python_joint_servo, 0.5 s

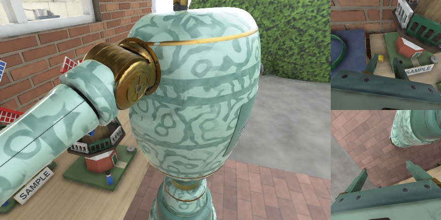R joints -45 46 -5 135 52 -91 61, 132 -318 808, -1 1 -100, 0 100 1, 110. L joints 18 73 -49 90 9 -15 -108, 488 502 875, 78 1 -62, -7 -99 -10, 42. Torso joints 396. Base. Camera -208 477 1402, 46 -72 -51, -85 -53 -1
right.servo_j([-0.781, 0.795, -0.080, 2.356, 0.912, -1.593, 1.066])
right.gripper.move(0.110)
left.servo_j([0.312, 1.282, -0.862, 1.569, 0.149, -0.270, -1.888])
left.gripper.move(0.042)
torso.move(0.396)
base.move(0.000, 0.000, 0.000)

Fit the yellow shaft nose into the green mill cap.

right.servo_j([-0.782, 0.795, -0.079, 2.356, 0.911, -1.592, 1.065])
left.servo_j([1.035, 1.139, -1.740, 1.215, 0.797, -0.070, -2.287])
